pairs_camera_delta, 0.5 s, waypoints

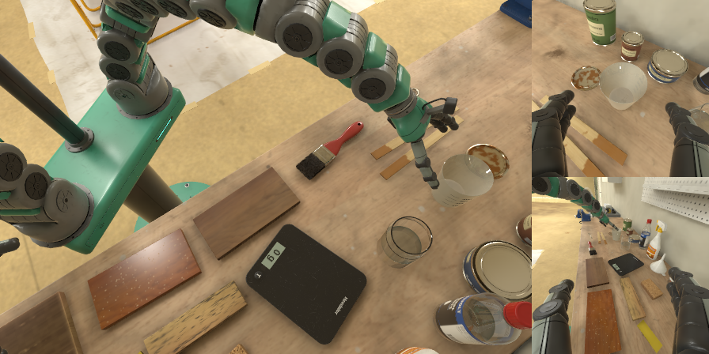R -356 159 426, 92 -8 39, 30 78 -55, 126, tips 0 -75 146, 12 74 147, -12 74 147. L 361 -51 660, 72 55 43, -41 83 -37, 126, tips 0 73 146, 12 -71 147, -12 -71 147. Camera 1621, -10 -44 -89

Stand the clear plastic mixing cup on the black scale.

R: position x=+0 y=+0 z=+0 | L: position x=+5 y=+2 z=+1 rotation rx=-0.3 ry=+0.5 rz=-0.1 thumb thumb_x=+0 thumb_y=+0 thumb_z=+0 index index_x=+0 index_y=+0 index_z=+0 middle middle_x=+0 middle_y=+0 middle_z=+0
